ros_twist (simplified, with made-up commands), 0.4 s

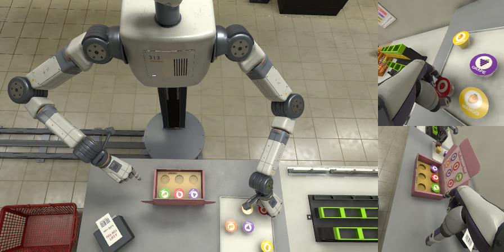R 410 -193 963, 0 0 -100, 50 87 0, 72, tips 15 -12 123, 15 106 124, 6 44 75, -10 40 66, -21 39 60. L 572 397 837, 0 0 -100, -73 -68 0, 28, tips 15 -16 124, 15 -75 125, 6 -43 74, -10 -40 66, -21 -39 60. Base. Camera 635 17 1987, -38 5 -92, 4 100 4

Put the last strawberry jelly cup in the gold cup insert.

right_twist: {linear: {x: 0.000, y: 0.000, z: 0.000}, angular: {x: 0.00, y: 0.00, z: 0.00}}
right_gripper: {position: 0.072}
right_thumb: {thumb_x: 0.000, thumb_y: 0.000, thumb_z: 0.000}
right_index: {index_x: 0.000, index_y: 0.000, index_z: 0.000}
right_middle: {middle_x: 0.000, middle_y: 0.000, middle_z: 0.000}
right_ring: {ring_x: 0.000, ring_y: 0.000, ring_z: 0.000}
right_little: {little_x: 0.000, little_y: 0.000, little_z: 0.000}
left_twist: {linear: {x: 0.000, y: 0.000, z: 0.032}, angular: {x: 0.00, y: 0.00, z: 0.00}}
left_gripper: {position: 0.009}
left_thumb: {thumb_x: 0.002, thumb_y: -0.026, thumb_z: -0.002}
left_index: {index_x: 0.003, index_y: 0.028, index_z: -0.005}
left_middle: {middle_x: 0.000, middle_y: 0.000, middle_z: -0.012}
left_ring: {ring_x: 0.000, ring_y: 0.000, ring_z: -0.011}
left_little: {little_x: 0.000, little_y: 0.000, little_z: -0.011}
cmd_vel: {linear: {x: 0.000, y: 0.000}, angular: {z: 0.000}}
